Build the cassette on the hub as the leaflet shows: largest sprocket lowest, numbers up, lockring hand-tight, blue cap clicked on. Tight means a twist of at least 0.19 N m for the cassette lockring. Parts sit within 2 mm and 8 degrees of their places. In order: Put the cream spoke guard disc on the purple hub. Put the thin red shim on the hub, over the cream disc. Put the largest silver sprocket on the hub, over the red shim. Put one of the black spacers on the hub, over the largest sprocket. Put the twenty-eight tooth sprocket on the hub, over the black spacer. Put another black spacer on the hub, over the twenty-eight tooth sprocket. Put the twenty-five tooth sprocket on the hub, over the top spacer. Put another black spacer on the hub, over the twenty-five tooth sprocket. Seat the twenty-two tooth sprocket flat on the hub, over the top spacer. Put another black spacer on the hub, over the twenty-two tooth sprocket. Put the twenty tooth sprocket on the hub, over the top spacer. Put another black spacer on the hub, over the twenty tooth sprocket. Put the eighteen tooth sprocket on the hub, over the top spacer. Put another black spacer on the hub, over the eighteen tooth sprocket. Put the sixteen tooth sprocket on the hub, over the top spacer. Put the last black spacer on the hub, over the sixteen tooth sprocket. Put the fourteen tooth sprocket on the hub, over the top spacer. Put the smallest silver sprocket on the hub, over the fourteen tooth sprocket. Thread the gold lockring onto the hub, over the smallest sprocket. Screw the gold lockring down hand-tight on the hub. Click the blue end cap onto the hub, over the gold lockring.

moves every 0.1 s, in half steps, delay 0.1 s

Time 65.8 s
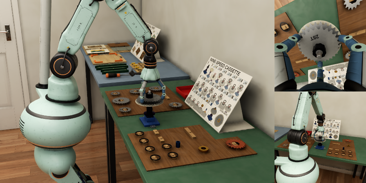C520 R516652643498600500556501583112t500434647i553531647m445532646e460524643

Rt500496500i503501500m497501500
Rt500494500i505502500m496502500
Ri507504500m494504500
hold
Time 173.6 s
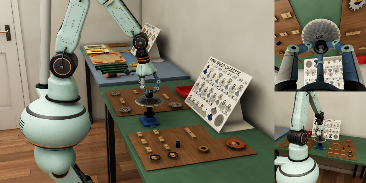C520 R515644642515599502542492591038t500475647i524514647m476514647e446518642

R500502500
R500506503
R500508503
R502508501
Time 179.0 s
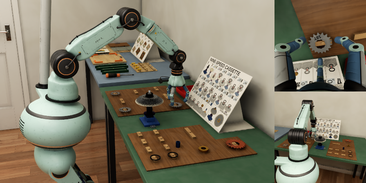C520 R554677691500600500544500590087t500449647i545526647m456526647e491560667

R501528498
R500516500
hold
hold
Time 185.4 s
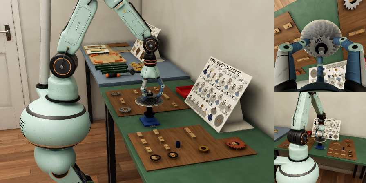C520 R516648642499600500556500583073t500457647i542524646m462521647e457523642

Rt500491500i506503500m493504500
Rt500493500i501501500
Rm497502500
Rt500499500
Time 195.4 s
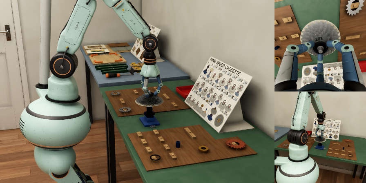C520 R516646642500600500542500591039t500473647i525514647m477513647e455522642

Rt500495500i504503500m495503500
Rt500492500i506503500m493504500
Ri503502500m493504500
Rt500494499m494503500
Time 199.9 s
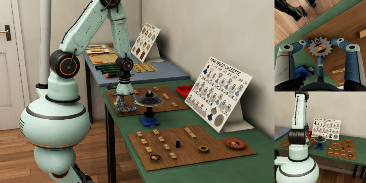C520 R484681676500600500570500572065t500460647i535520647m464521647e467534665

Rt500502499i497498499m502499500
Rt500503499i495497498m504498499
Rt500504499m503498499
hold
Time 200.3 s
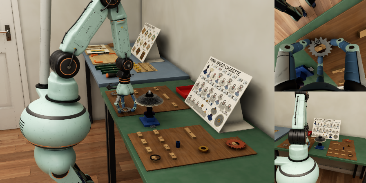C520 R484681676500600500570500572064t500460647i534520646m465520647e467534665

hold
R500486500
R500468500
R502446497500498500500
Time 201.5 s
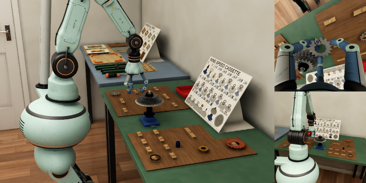C520 R500644659500600501561499579064t500460647i535520647m465520646e443518646

R557442441497490495500
R557466441494492485500
R554492441491494480500
R539516457492496484500
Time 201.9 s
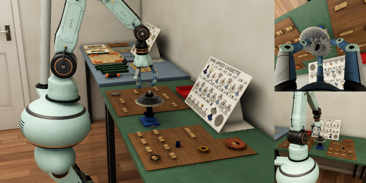C520 R512636646509600497556497583064t500460647i535520647m465520646e442517643

R521532476495498491500
R509538492
R501536498
R499522502
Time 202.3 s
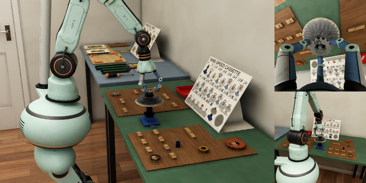C520 R515643643513599495555497583064t500460647i535520647m465520646e447519643

R500508500501500498500
hold
hold
R500502500
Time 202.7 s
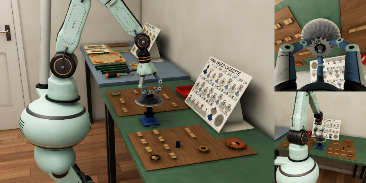C520 R515644643513599496555496583064t500460647i535520647m465520646e448519643

R500504500
R500504500500496500500
R500502500
R500502500500502500500
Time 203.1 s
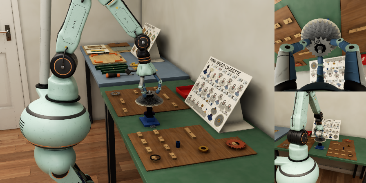C520 R515645643513599496554496584064t500460647i535520647m465520646e448519643

R501500498502508501500
R503500500502504501500
R504500498499498502500
R504502498499498507500
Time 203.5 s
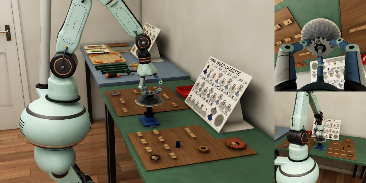C520 R516645642513599496556496583064t500460647i535520647m465520646e449520643

R503502500504498514500
R503502500506500518500
R503502500505500517500
R502502501501500511500
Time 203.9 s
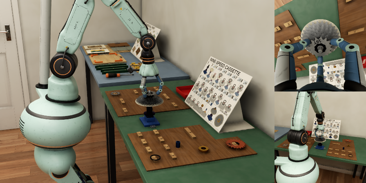C520 R516646642501600499555500583064t500460647i535520647m465520646e454522642

hold
R500500500
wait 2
R500502500
R500504500t500503500i496499500m502499500
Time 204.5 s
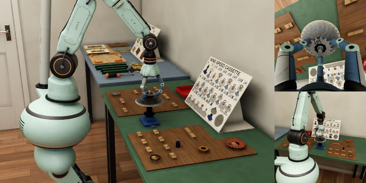C520 R516646642499600499555501583064t500460647i535520647m465520646e455522642

Rt500501500i499500500m501500500
Rt500499500i501500500m499501500
Rt500497500i503501500m497502500
Rt500495500i505502500m495502500
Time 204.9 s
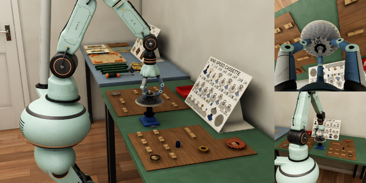C520 R516646642499600499555501583066t500459647i536520647m464521646e456522642

Rt500493500i506503500m495503500
Rt500495500i504503500
Rm498501500
hold
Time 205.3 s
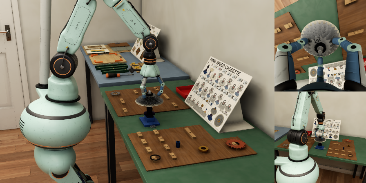C520 R516646642499600499555501583078t500453647i541524647m460523646e456522642

hold
Rt500498500i502501500m498501501
Rt500490502i509505501m491505502
Rt500478502i520511501m480511502
Rt500473501i526515500m474515500
Rt500477498i522513498m478513498
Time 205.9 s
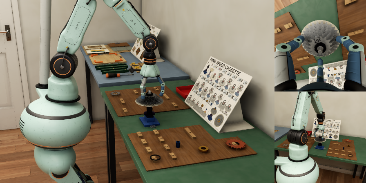C520 R516646642499600499555501583117t500433649i558533649m442533649e456522642

Rt500486498
Rt500491498
hold
hold
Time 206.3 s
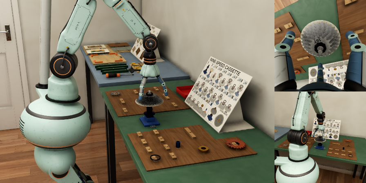C520 R516646642499600499555501583142t500417647i570541647m430541647e456522642

Rt500501500
R500490500
R500474500501500498500t500501500
R501458493t500512500i489494500m510494500
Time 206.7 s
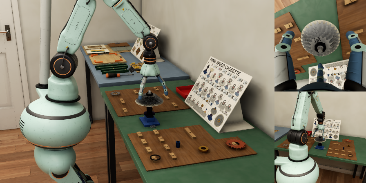C520 R516644642500600499555501583142t500418647i570541646m430541647e454521642

R501450480
R502458466502502501500t500511500i490494500m509495500
R503480451502504501500t500507499i491494499m509495499
R505498442500504500500t500506500i490494500m509495500
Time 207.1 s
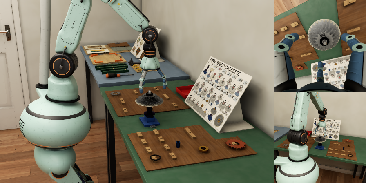C520 R516636635500600500557500582120t500431647i558534647m441534647e449519640

R504506440t500505500i490494500m509495500
R503510441500502500500t500506500i489494500m510494500
R503514444t500507500i490494500m510494500
R502518443497502500500t500508500i490494500m510494500
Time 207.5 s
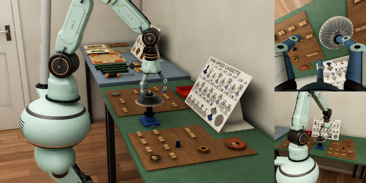C520 R517638623500600501558499582096t500439647i546526647m453527647e452520636

R501522444t500509500i490494496m510494499
R501522447t500509499i490494492m510494494
R502522446t500509500i489494488m510494491
R502522446t500508500i495497494m510495488
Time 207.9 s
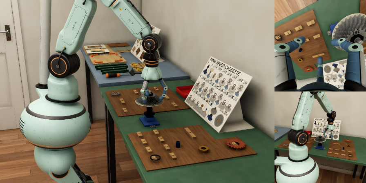C520 R517642611500600500558500581069t500450646i533519639m466520642e456523632

R502522446500502500500t500512494i496498494m504498494
R502522446t500512491m503498495
R502522446t500511488
R502522446498500499500t500506497i497498498m504498497
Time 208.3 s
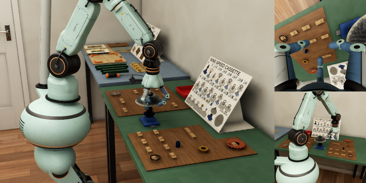C520 R518647599499600501559500581052t500464638i529517634m471516634e461526626

R501522444t500499503
R502522446t500499503i501500500m499500500
R502522446t500502496i501501501m498501501
R502524446t500503495i502501501
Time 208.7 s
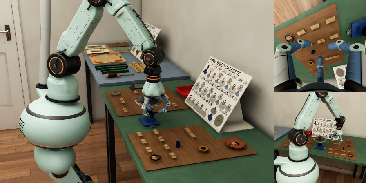C520 R518652587500600500559500581050t500465639i528516633m472516633e466529619

R503522444498502499500
R502522446t500500498
R502522446
R501522444t500500499
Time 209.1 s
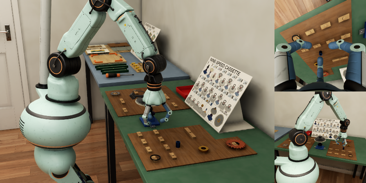C520 R518656576500600500560500580050t500467634i528516634m472516634e469533614

R501522444500502500500
R502522446
R502524446
R502524446
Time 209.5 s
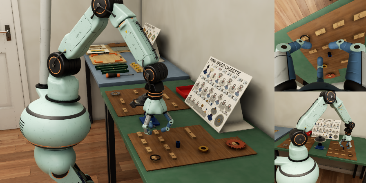C520 R519662562500600501560500580050t500467634i528516634m472516634e473540604

R502522446
R501524447
R500532454
R500538464
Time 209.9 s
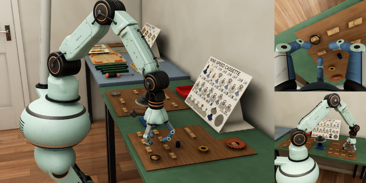C520 R519666552500600501560500580050t500467634i528516634m471516634e474544598

R502540478
R500530490
R500514497
hold
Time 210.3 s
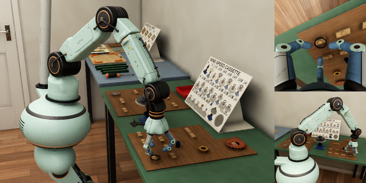C520 R519674548500600500560500580050t500467634i528516634m471516634e477551593

hold
hold
R499518502500506500500
R499534502500510500500
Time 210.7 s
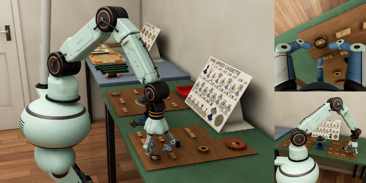C520 R519675548500600500562500579050t500467634i528516634m471516634e477551593

R499538502
R500532500
R499520502500502500500
hold
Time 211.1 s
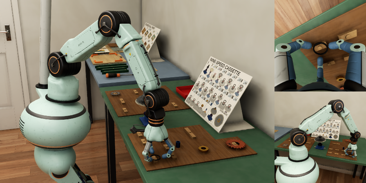C520 R519682548500600500564500577050t500467634i528516634m471516634e479555591

hold
Rt500505499i496498499m504498499
hold
Ri496498499m504498499
Ri495497499m505497499
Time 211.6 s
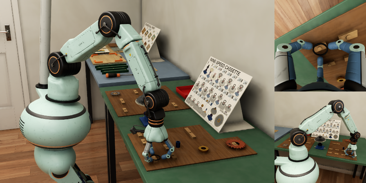C520 R519682548500600500564500577043t500471633i526515633m474515633e479555591

Ri495497500m505497500
Rt500504500
Rt500506500i496498500m504497500
Rt500502499i498499499m502499499
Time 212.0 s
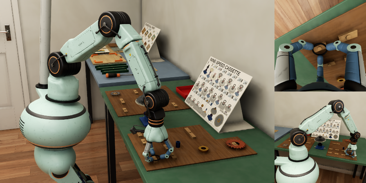C520 R519682548500600500564500577036t500472633i522513633m478513633e479555591

Rt500504497i495497496m505497496
R500504500t500503497
Rm506497497
Rt500504498i494496497m507496497
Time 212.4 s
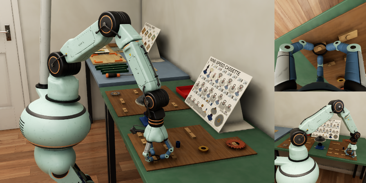C520 R519682548500600500564500577036t500473632i522513632m478513632e479555591

hold
Rt500505498i493495496m508496496
Rt500506498i492495496m509495496
R500498500
R500486500
R500470500500498500500
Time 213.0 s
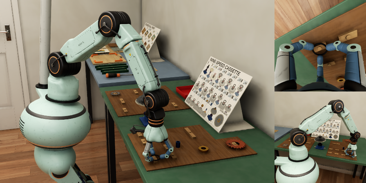C520 R519681548500600500564500577036t500473633i522513632m478512633e479554591

R501448506500496500500
R500434516500496500500t500506496m510496494
R500436546500494500500
R496446576500494500500
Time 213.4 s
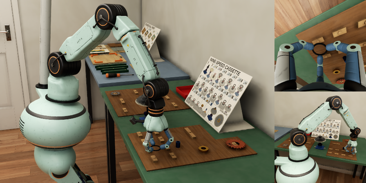C520 R519668553500600500562500579036t500473633i522513633m478513633e475546597

R496452592500494500500
R497456594502494501500
R497458597502492501500
R497460597502492501500
